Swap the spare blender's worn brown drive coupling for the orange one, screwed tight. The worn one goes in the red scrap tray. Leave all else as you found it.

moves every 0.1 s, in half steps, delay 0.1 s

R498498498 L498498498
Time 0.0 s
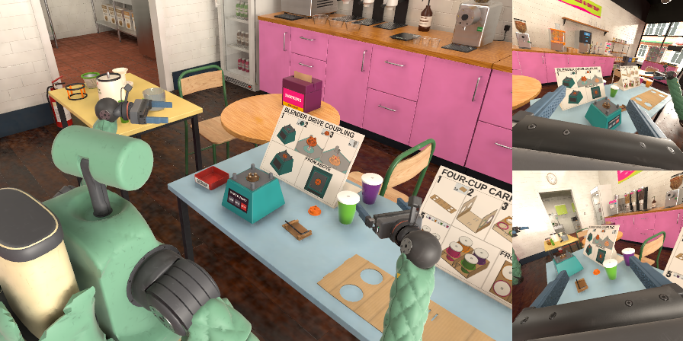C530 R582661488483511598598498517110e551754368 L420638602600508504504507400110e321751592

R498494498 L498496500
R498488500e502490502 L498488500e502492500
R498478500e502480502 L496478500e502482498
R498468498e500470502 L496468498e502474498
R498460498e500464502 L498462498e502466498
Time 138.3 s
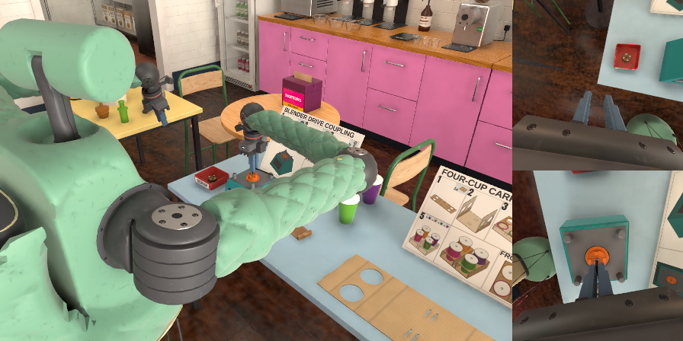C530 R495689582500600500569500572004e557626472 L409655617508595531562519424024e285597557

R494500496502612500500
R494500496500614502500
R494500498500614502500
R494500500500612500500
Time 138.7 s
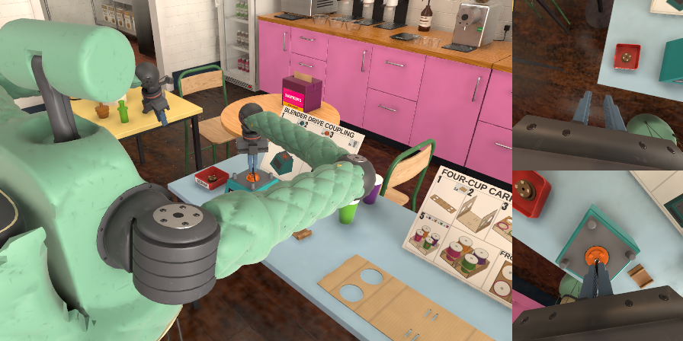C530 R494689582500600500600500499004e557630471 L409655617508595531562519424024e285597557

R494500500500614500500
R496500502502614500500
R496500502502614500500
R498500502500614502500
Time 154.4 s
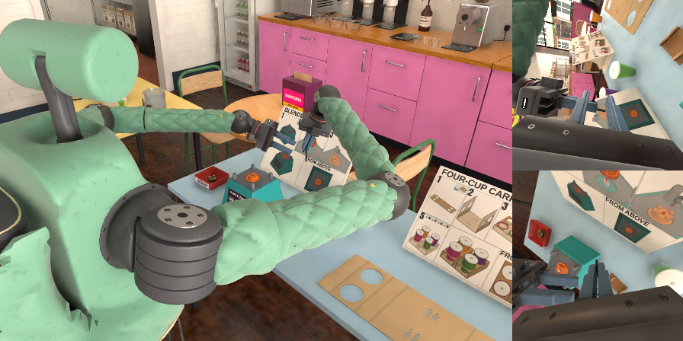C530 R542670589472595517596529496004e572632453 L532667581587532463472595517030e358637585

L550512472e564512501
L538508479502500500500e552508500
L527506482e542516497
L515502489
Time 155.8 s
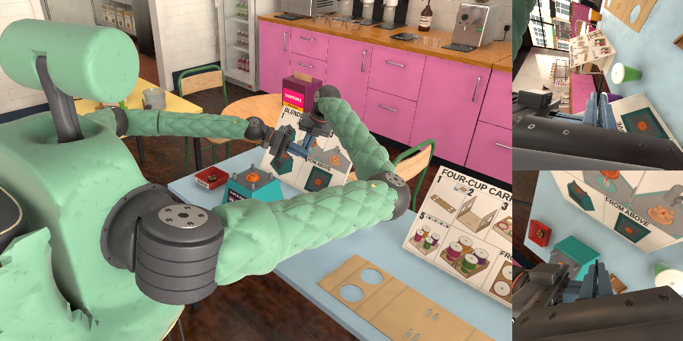C530 R542670589472595517596529496004e572632453 L543671576587532464473594519005e369639585

hold
hold
hold
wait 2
R502490496
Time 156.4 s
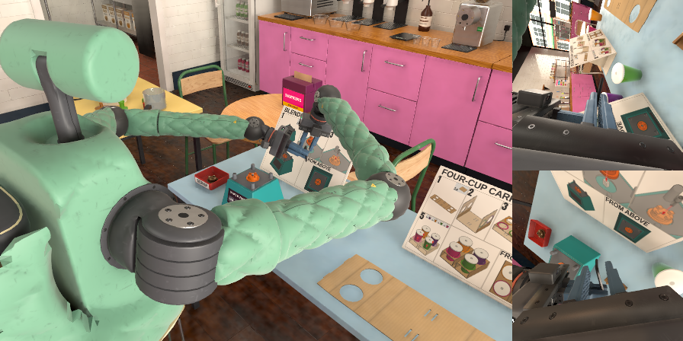C530 R542670589472595517596529496028e572632453 L543670576587532464473594519005e369639585

R504480494
R509464487 L496494496498498504500
R514452477 L490492495493496508500
R519452463 L478486492485492517500
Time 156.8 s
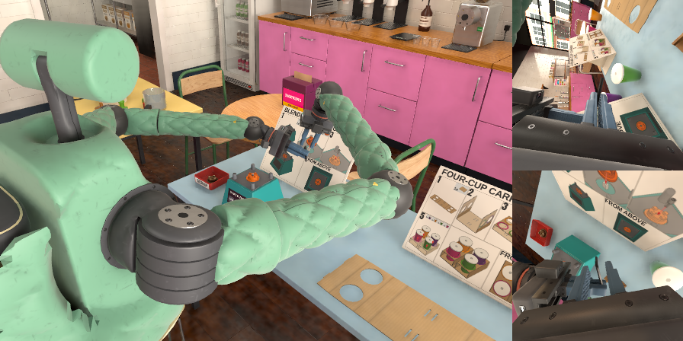C530 R544666587472595517596529496028e573630453 L543670576587533464471594517005e369638585

R517458455 L469484490474486526500
R513470453 L465480487465478536500e497400518
R513482457 L465484487461472541500e509390515
R513492463 L469486488459470543500e517388509
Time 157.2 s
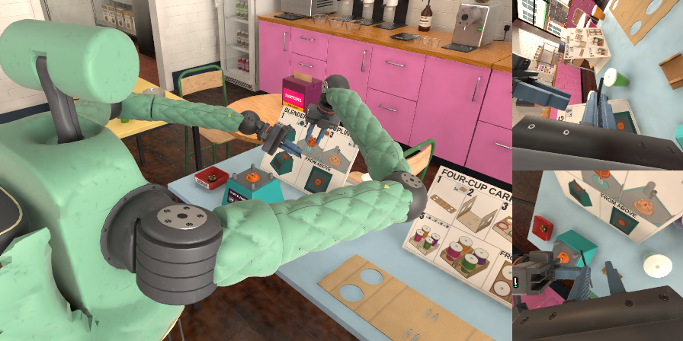C530 R547659579473595517596529496028e578627446 L537668574584543467453588493005e366623588

R510492469e505506488 L473492486459466543500
R510494475e502510496 L477496484461464541500
R512496477e500512498 L479500484463462541500e545390493
R512488479 L481494485463460539500e553382488
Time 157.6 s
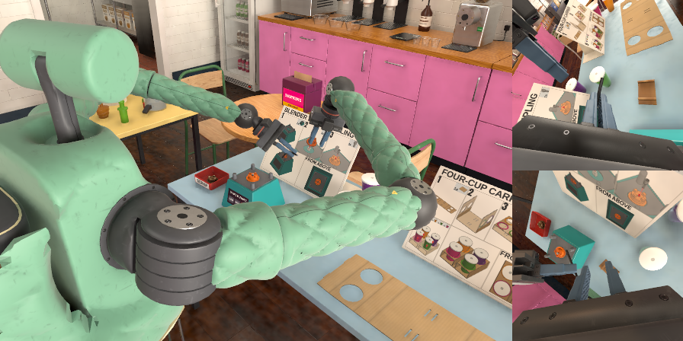C530 R550658573472595517596529496028e581628440 L531667572577557472437563456005e368597589

R512492477 L481500481463454541500
R512492479 L481502481463450541500
R513492481 L483502479465446542500
R513492483 L483504481465442542500
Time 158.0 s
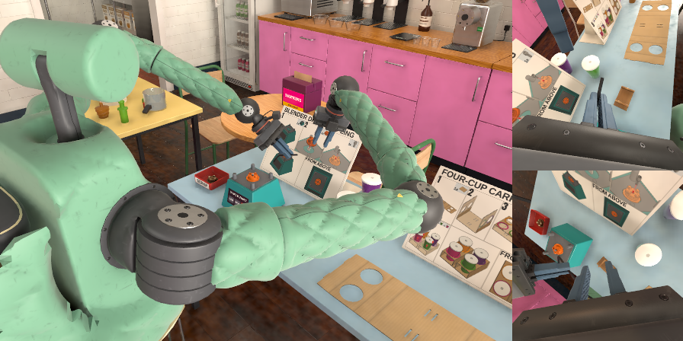C530 R552657569472595517596529496028e583628437 L527668569567571478445528422005e378568585

R513492485 L485506481469444538500
R511492487 L487506483476446532500
R511494489 L489508483478448530500e577452461
R511494491 L491508483482450527500e549490484
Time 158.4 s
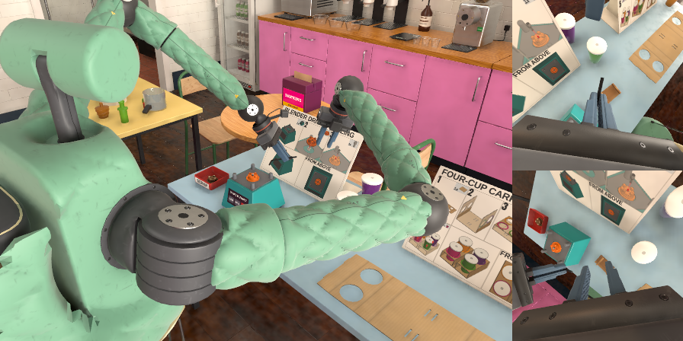C530 R555656567472595517596529496028e584627434 L524669566555583486478498403005e395542572

R509494493 L489510485484452525500e536510495
R508492495 L489510485484448523500e538510495
R511492493 L491512481484442525500e542512495
R513492493 L491514481484436525500e549512494
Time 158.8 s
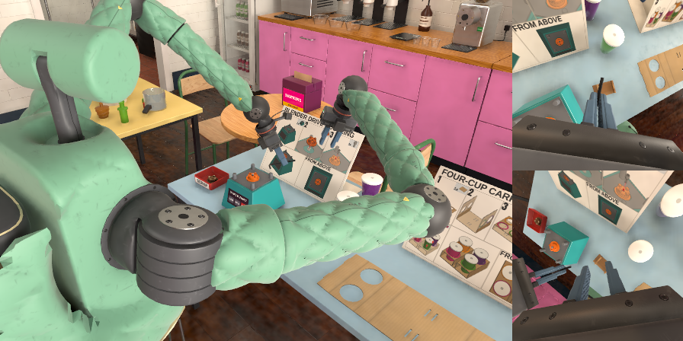C530 R558655566472595517596529496028e585627433 L522672563543590493516485402005e403536567

R515492491 L491516479486432525500e555514490
R517492493 L491518479490428523500e559516488
R518492495 L494522477492426524500e565518487
R520492497 L494526477494424522500e560532496
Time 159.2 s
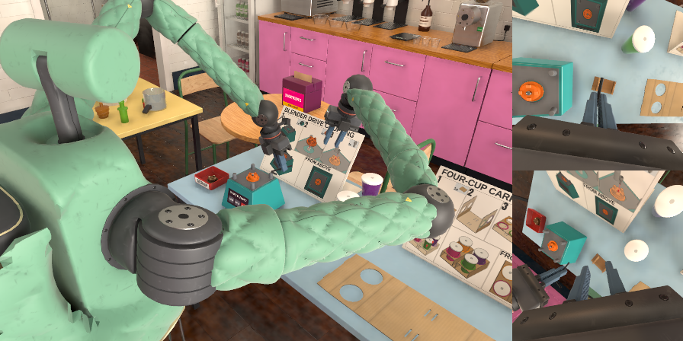C530 R561654565472595517596529496028e586626431 L521676559528596502562484424005e413534563

R520490497 L494530477499422520500e547554513
R518492499 L495532480503422516500e536578529
R520492503 L497536480505422514500e531596538
R522490506 L500542478509422513500e533612543
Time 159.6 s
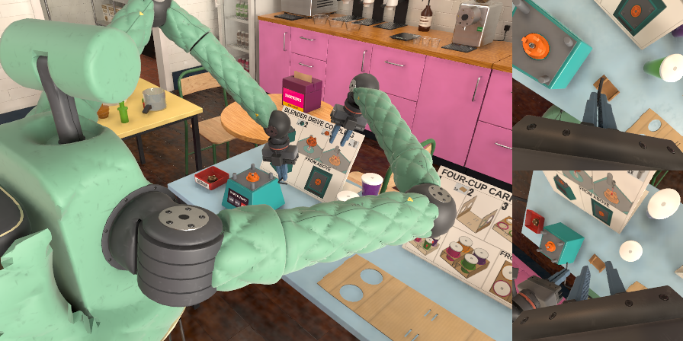C530 R566653565472595517596529496028e586625431 L520683555510599512595494469005e422540563

R524490508 L502550476513422511500e537626541
R527490508 L506558476516424507500e539640537
R529492510 L510566475518428505500e546650527
R529492514 L514572475516440503500e551642514
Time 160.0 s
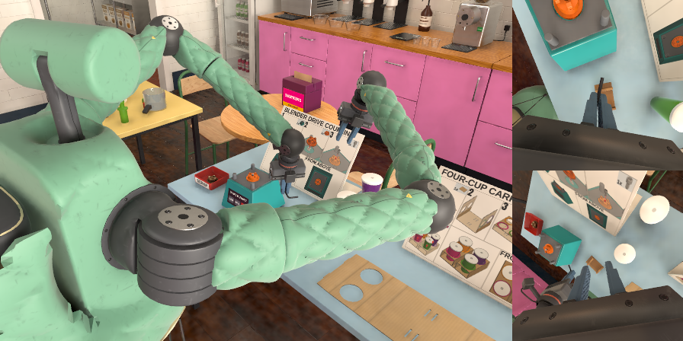C530 R572652566472595517596529496028e586624432 L522695550493597522597502524005e427563571

R529492516 L518576477514454503500e561612494
R527490516 L517572481510468501500
R521490514500500498500 L517560481506484500500
R517490511 L513548485504492498500
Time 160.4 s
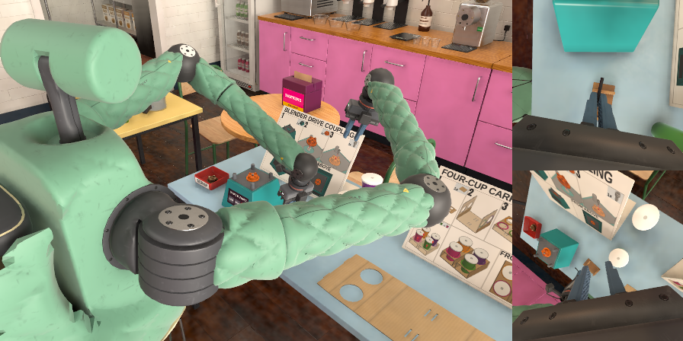C530 R578651570472595517596529496028e585622435 L526711546483595527585501553005e438584571

R509494509 L509534491502496498500e525550492
R504496504 L504518496e512550499
L500506498
hold
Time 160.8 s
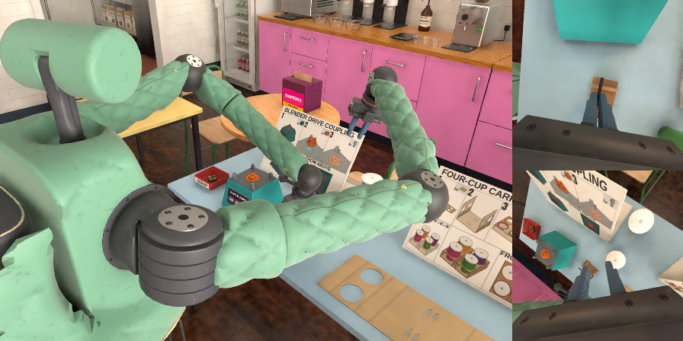C530 R581650572473595517596528496028e584620438 L528717544482594528584500555005e442591570

R496498500
hold
L498498500
hold
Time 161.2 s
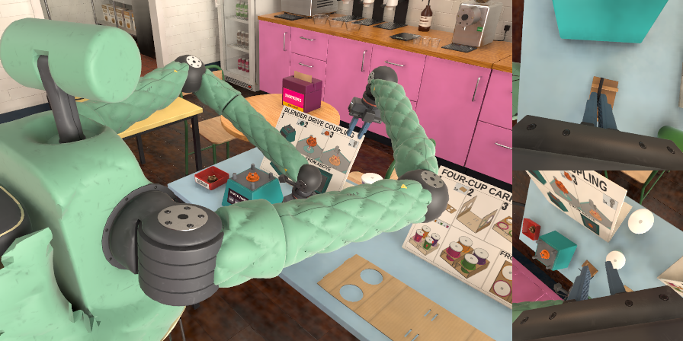C530 R581650572473595517596528496028e584620438 L528717544483595528584499555005e442592570

hold
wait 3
R494496502 L496496500
L494496502
R494496502
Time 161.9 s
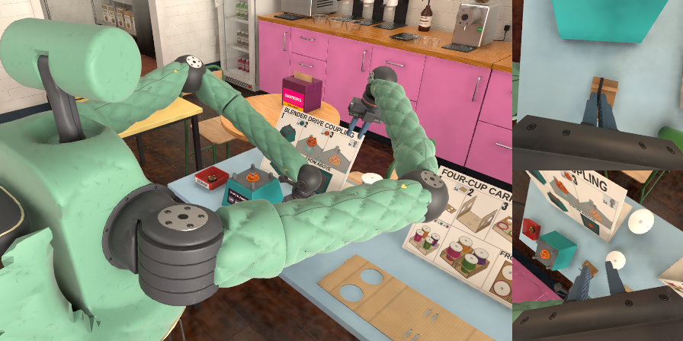C530 R581650572473595517596528496028e584620438 L528717544483595528584499555005e442592570

hold
L498498500
hold
L498502500
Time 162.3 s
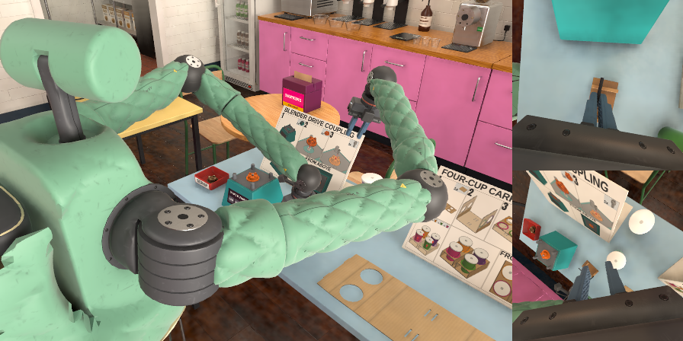C530 R581650572473595517596528496028e584620438 L528718545483595528584500555005e441592570

L498508500
L498518500
R496496500 L498530500e508548499
L498534500500498500500e506566500
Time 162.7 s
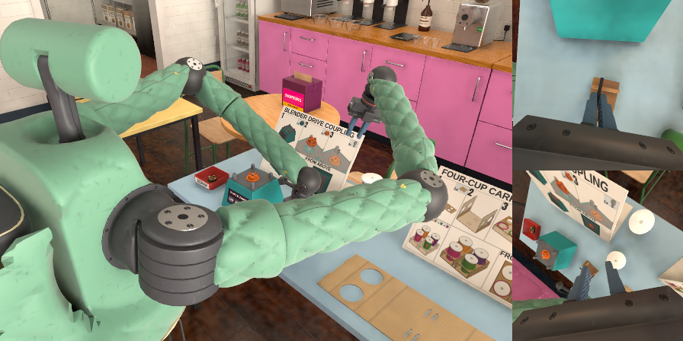C530 R581650572473595517596528496028e584620438 L528721545482595527584500555005e442594570

L498530500e500566504
L498520500500500500500e502548500
Re489508519 L496510500e504532498
L498500500
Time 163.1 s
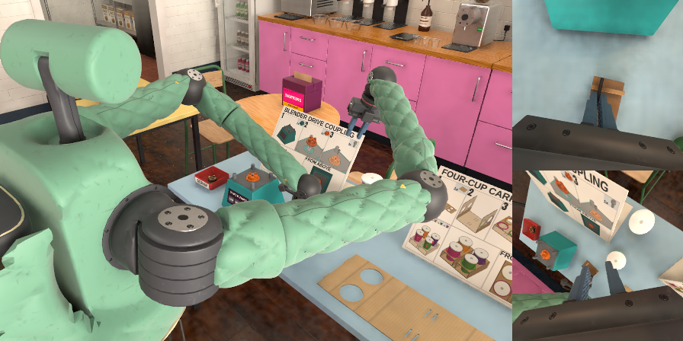C530 R580650572473595517596528496028e584621438 L528727545482594527583500555005e441603571

hold
hold
hold
L496498500500500500523
hold
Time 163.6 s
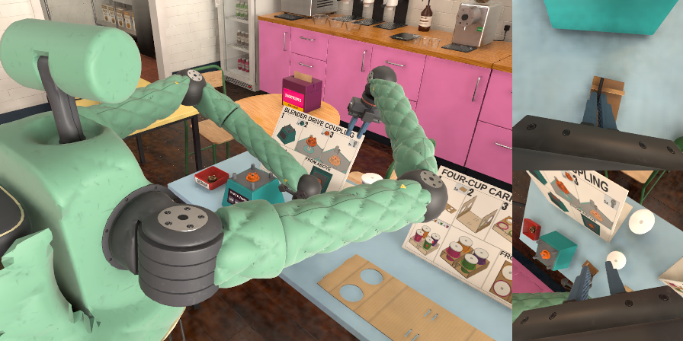C530 R580650572473595517596528496028e584621438 L528727545482594527583500555005e441604571

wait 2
L498498500
hold
L498496500
L498492498
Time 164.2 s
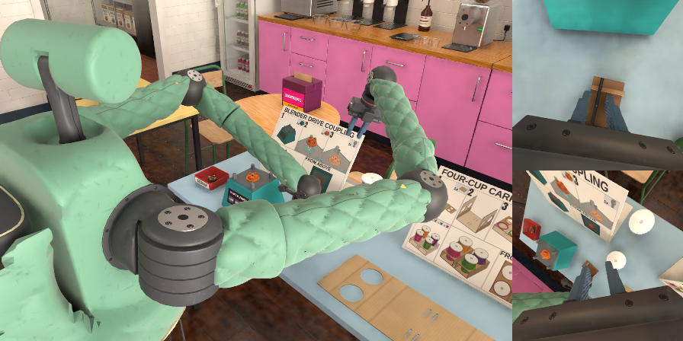C530 R580650572473595517596528496028e584621438 L528727545482594527583500555028e441604571

L500484496500500500532
L503468490
L507452486
L511430481
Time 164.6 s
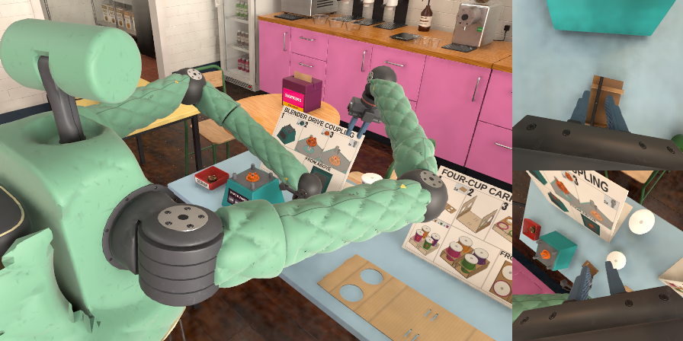C530 R580650572473595517596528496028e584621438 L528724544481594527583500555038e441602571

L514416475
L512416475
L512428479e511470491
L507446486
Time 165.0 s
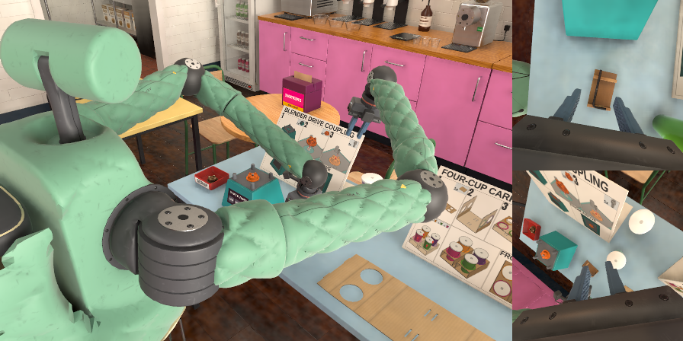C530 R580650572473595517596528496028e584621438 L531709539482594528583500555060e441594571

L503466490
L500484494
L498492498
hold
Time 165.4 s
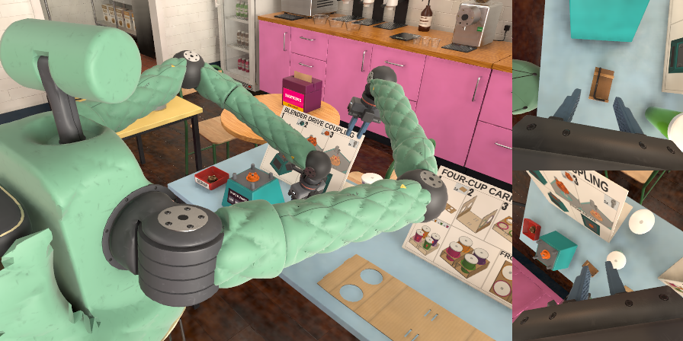C530 R580650572473595517596528496028e583621438 L533701537482594527583500555060e442588570

hold
L498496500
hold
hold
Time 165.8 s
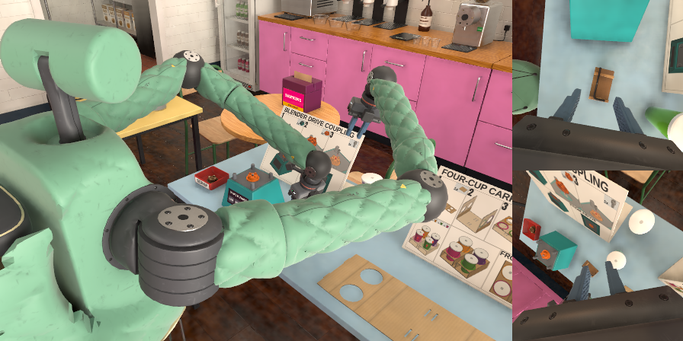C530 R580650572473595517596528496028e584621438 L533701537482594527583500555060e442588570

hold
hold
hold
hold
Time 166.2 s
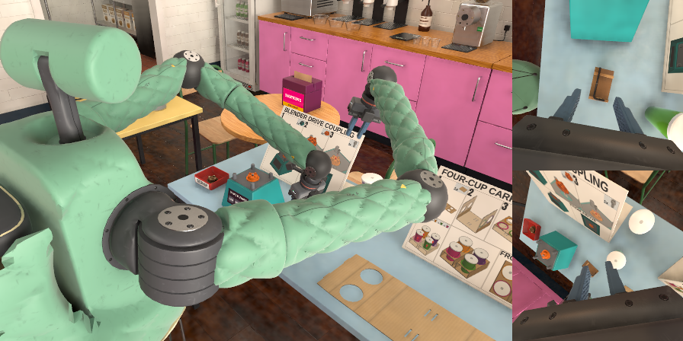C530 R581650572473595517596528496028e584621438 L533701537482594527583500555060e442588570

done
